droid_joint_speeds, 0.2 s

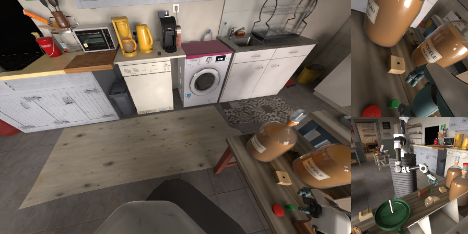R joints 3 23 106 20 -68 7, 462 -338 109, 0 1 -100, 100 0 0, 49, tips 15 15 124, 24 79 126, 6 78 125, -10 40 66, -21 39 60. Torso joints 327. Base. Camera 77 46 764, 50 43 -75, 63 -78 -3

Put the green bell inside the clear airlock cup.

[-0.16, 0.02, -0.14, 0.00, 0.30, -0.03, 0.49, 0.000, 0.000, 0.000, 0.000, 0.000, 0.000, 0.000, 0.000, 0.000, 0.000, 0.000, 0.000, 0.000, 0.000, 0.000, 0.000, 0.000, 0.000, 0.00]
